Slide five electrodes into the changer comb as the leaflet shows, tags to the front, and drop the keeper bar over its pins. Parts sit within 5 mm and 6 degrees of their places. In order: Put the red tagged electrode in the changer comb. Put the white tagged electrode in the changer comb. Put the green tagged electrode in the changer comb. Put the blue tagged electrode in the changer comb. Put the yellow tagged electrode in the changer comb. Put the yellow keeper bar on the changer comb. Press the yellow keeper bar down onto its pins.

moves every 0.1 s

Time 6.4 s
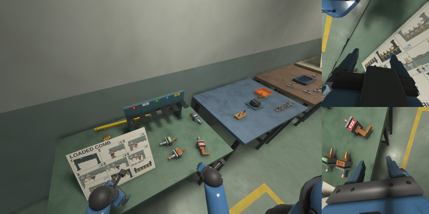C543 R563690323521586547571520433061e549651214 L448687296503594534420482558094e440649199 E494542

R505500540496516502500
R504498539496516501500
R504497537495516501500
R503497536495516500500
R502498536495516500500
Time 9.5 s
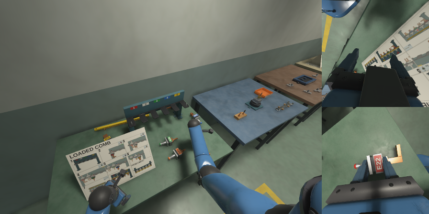C543 R576704373542591500501500400042e550641293 L448687296503594534420482558094e439649198 E494542

R500500500500500500490
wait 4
R500493500 L504494508500504501474
R500485501501500500500 L509489518501509503500
R496477507508499499500 L513485525502514504500
R489475511514499499500 L515482527501516505500
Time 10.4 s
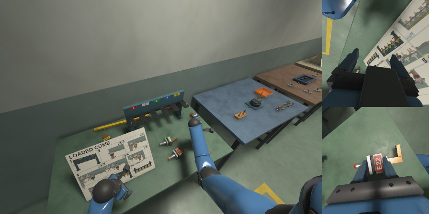C543 R575700373542591505502504400042e550643290 L451683302504594534429478567094e438652206 E494542

R485477509517498499500 L516481528501516506500
R484481509518498499500 L516482527502517506500
R484486508518498500500 L516483526502517506500
R484487508518498501500 L516483527502516506500
R483486506517498501500 L516483527502516507500
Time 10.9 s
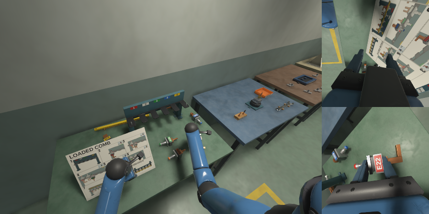C543 R568694378541585533505534406042e548649278 L460674317504593536454470583068e441656229 E494542

R481484505517498500500 L516483526502517507500
R480482503518498501500 L515483526502516507500
R479481502518497502500 L515482526502516507500
R478480501518497501500 L516482525502516507500
R476480500518497501500 L517481525503516507500
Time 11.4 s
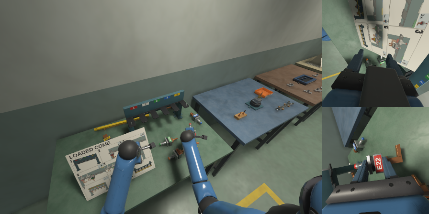C543 R556685382537568563508565425042e546653265 L470664334502592538490462592068e447655248 E494542

R475480499518497502500 L518479525503516507500
R474479499518496502500 L520477525503516507500
R473480498518496502500 L521475524504516507500
R472481497518496503500 L522474523504516506500
R472481496518495503500 L522473523504516506500
